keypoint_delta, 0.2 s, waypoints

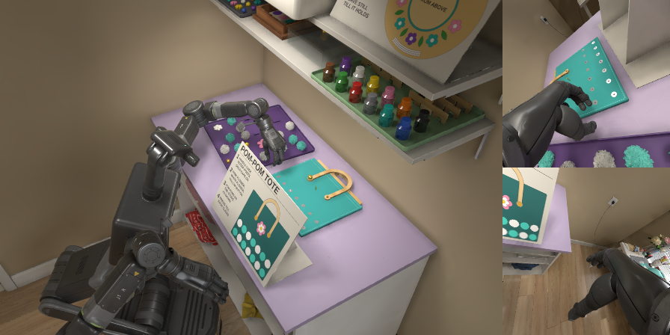R -156 1016 620, 0 100 0, 100 0 -6, 96, tips 15 -12 123, 21 106 124, 4 106 125, -13 107 122, -28 104 102. L 55 1187 1320, 1 100 0, -63 0 78, 30, tips 15 -25 125, 24 -70 125, 6 -69 125, -10 -40 66, -21 -39 60. Base. Camera 2060, -2 68 73, 100 3 0

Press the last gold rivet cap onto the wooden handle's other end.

R500500500499500500499500500 L443500521496501503501501496t500500500i500500500m500500500r500500500l500500500 B500500500
